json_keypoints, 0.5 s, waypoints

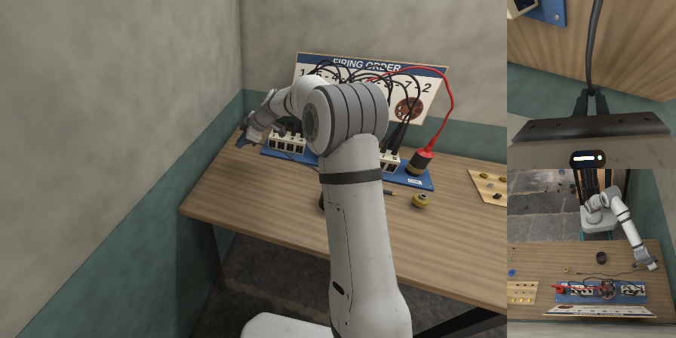R 655 356 102, 13 56 -82, -96 -13 -24, 13. Base. Camera 5 167 599, 72 15 -68, 21 -98 0
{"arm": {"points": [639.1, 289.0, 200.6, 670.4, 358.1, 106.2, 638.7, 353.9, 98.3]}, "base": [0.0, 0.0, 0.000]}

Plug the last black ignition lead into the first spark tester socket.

{"arm": {"points": [556.4, 283.7, 295.8, 591.7, 322.0, 187.2, 576.6, 310.9, 180.2]}, "base": [-0.1, 0.0, 0.000]}
